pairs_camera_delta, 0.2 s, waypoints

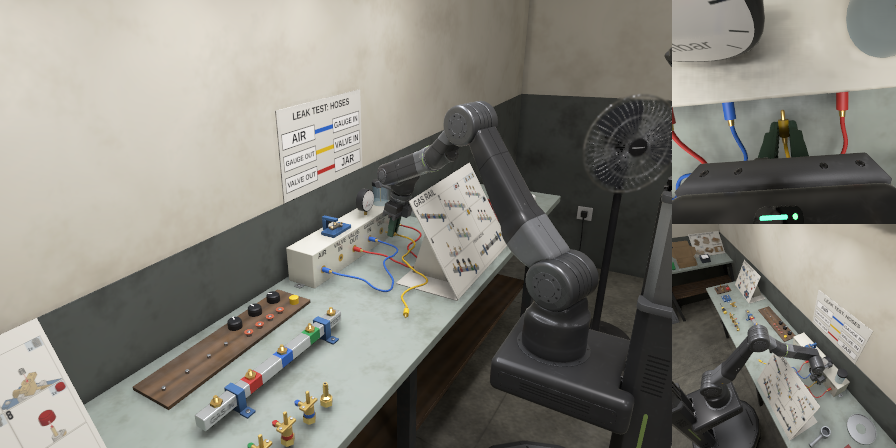R 190 27 1731, -13 86 49, 59 -33 74, 13. Base. Camera 742, -5 -92 -38

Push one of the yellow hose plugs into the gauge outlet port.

position x=-5 y=-2 z=+5 grip=-13 | base forward=+0 left=+0 turn_left=+0.0
